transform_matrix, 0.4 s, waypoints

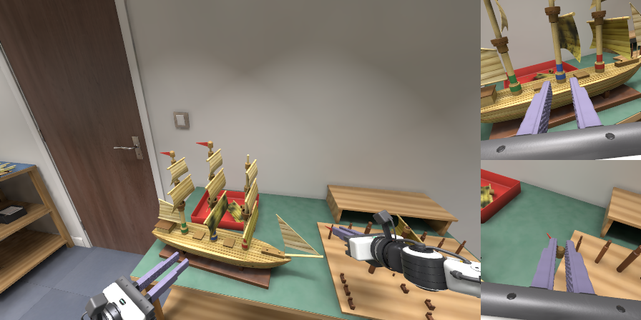R 565 -407 165, 86 -4 -51, -5 -100 0, 14. L 546 106 145, 75 -66 -9, -66 -75 0, 30. Base. Camera 161 -14 624, 91 -14 -40, -15 -99 0
right matrix: 0.507 -0.049 0.860 0.565 -0.024 -0.999 -0.043 -0.407 0.861 0.001 -0.508 0.165; gripper: 0.014
left matrix: 0.065 -0.661 0.748 0.546 -0.060 -0.751 -0.658 0.106 0.996 -0.002 -0.089 0.145; gripper: 0.030
base: 0.000 0.000 0.000

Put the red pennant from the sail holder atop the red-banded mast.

right matrix: 0.502 0.150 0.852 0.594 0.071 -0.989 0.132 -0.326 0.862 -0.006 -0.507 0.292; gripper: 0.000
